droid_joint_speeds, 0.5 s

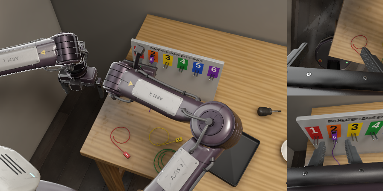R joints -54 147 61 110 -67 -30 173, 625 -168 244, 80 -16 -57, -19 -98 1, 40. L joints 122 11 -112 84 -78 33 160, 511 30 199, 0 0 -100, 0 -100 0, 110. Torso joints 656. Camera -23 -295 1116, 51 12 -85, 16 -99 -4

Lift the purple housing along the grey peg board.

[-0.20, -0.02, 0.04, -0.20, 0.15, -0.10, -0.22, 0.64, 0.00, 0.00, 0.00, 0.00, 0.00, 0.00, 0.00, 0.00, 0.002]
